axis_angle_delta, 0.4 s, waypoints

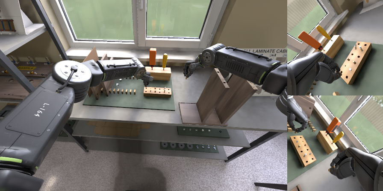R 695 -201 928, 0 0 -100, 94 34 0, 1, tips 13 34 103, 19 48 105, 5 47 104, -8 35 48, -18 35 44. L 696 29 846, -1 0 -100, -94 35 1, 1, tips 13 -33 104, 20 -46 105, 5 -47 105, -9 -36 49, -18 -34 44. Base. Head 4 47. Camera 135 4 1350, 68 5 -73, 7 -100 0

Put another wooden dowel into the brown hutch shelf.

right position: 0.0 0.0 0.3; rotation: -0.77 0.52 -0.36 0.1; gripper: 0.0; thumb: 0.0 0.3 -0.2; index: 0.0 -0.2 -0.1; middle: 0.0 -0.2 -0.1; ring: 0.0 -0.1 0.1; little: 0.0 0.0 0.0
left position: 0.0 0.0 0.3; gripper: 0.0; thumb: 0.0 -0.3 -0.1; index: -0.1 0.2 -0.1; middle: 0.0 0.2 -0.1; ring: 0.0 0.0 0.1; little: 0.0 0.0 0.1
base: 0.0 0.0 0.0
